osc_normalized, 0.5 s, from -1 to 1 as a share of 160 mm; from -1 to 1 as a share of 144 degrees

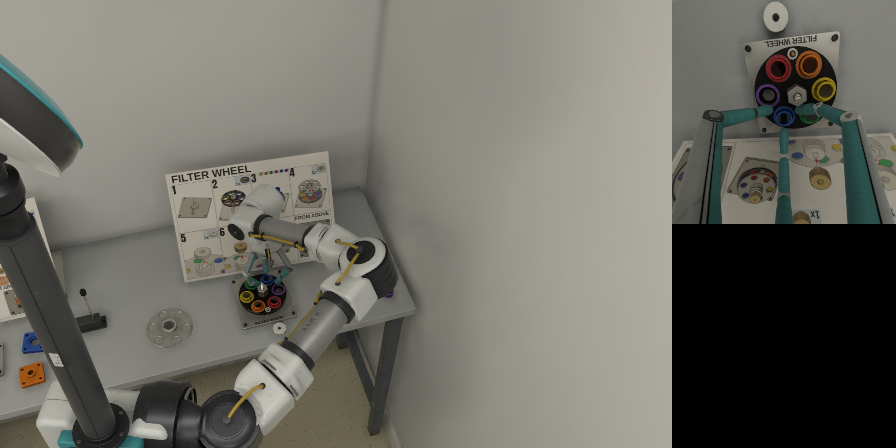R 597 -171 42, 0 1 -100, 24 97 1, 39, tips 0 -26 199, 23 13 199, -21 12 199. Base. Camera -454 -385 1531, 64 3 -76, 8 -100 4

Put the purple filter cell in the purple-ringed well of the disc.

[0.008, -0.173, 0.231, 0.000, 0.000, 0.000, 0.68, 0.000, 0.019, 0.000, -0.018, -0.011, -0.002, -0.005, 0.002, -0.004, 0.000, 0.000, 0.000]
